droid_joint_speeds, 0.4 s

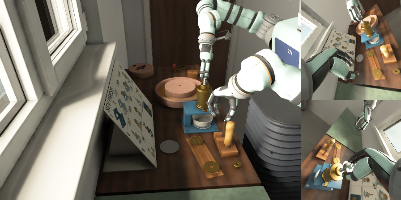R joints 113 49 -78 109 113 -61 34, 451 45 246, 1 -1 -100, 35 94 -1, 32, tips 12 17 104, 18 62 105, 3 62 106. L joints 41 90 -7 107 139 -90 3, 467 331 252, 0 0 -100, -58 82 0, 25, tips 13 -20 104, 18 -58 105, 3 -58 105. Torso joints 183. Base. Camera 668 903 661, 0 -86 -52, -100 3 -5

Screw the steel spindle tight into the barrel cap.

[-0.37, -0.47, 0.50, -0.92, 1.47, -1.23, -2.24, 0.70, 0.000, 0.008, 0.002, 0.000, -0.011, 0.000, 0.000, -0.015, 0.000, -0.01, 0.00, 0.01, 0.00, 0.00, 0.00, 0.00, 0.69, 0.000, 0.000, 0.000, 0.000, 0.000, 0.000, 0.000, 0.000, 0.000, 0.000, 0.000, 0.000, 0.000]
